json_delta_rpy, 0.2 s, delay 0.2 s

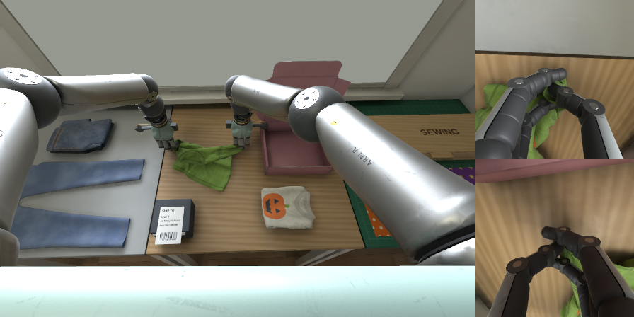R 662 -15 40, 9 0 -100, -100 1 -9, 0, tips 0 3 140, 23 -7 141, 0 17 150, -23 -7 140. L 653 272 37, 9 0 -100, 100 1 9, 0, tips 0 -1 141, 23 6 141, 0 -16 150, -23 5 141. Base. Head 0 57. Camera 127 2 748, 54 0 -84, 0 -100 0

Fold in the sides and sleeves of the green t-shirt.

{"right": {"index": {"index_x": 0.0, "index_y": -0.9, "index_z": -1.0}}}
